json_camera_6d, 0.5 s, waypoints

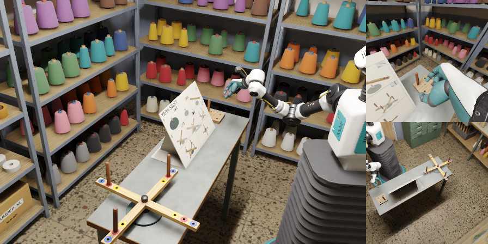R 238 -152 1866, -61 69 39, -5 -53 85, 20, tips 15 22 124, 15 72 125, 6 44 74, -10 40 66, -22 39 60. Base. Camera 1044, 6 -85 -52
{"arm": {"position": [0.238, -0.152, 1.866], "rotation": [-0.793, -0.494, -0.357, -0.053, -0.528, 0.847], "gripper": 0.020, "thumb": [0.015, 0.022, 0.124], "index": [0.015, 0.072, 0.125], "middle": [0.006, 0.044, 0.074], "ring": [-0.010, 0.040, 0.066], "little": [-0.022, 0.039, 0.060]}, "base": [0.000, 0.000, 0.000]}

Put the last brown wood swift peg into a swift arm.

{"arm": {"position": [0.237, -0.151, 1.864], "rotation": [-0.793, -0.493, -0.357, -0.051, -0.530, 0.846], "gripper": 0.020, "thumb": [0.015, 0.022, 0.124], "index": [0.015, 0.072, 0.125], "middle": [0.006, 0.044, 0.074], "ring": [-0.010, 0.041, 0.066], "little": [-0.022, 0.040, 0.059]}, "base": [-0.001, -0.007, -0.027]}
